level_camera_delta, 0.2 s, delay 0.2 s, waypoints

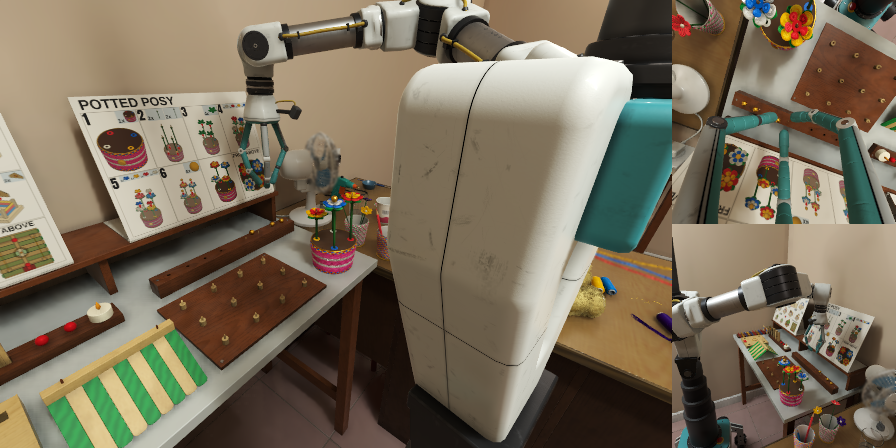R -165 260 732, 0 100 0, -68 0 -73, 22, tips 0 -18 199, 15 9 199, -15 9 199. Base. Camera 459, 2 45 89, 100 -4 0

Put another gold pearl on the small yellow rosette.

R468542516500461500501t500500500i501501500m499500500 B501500500
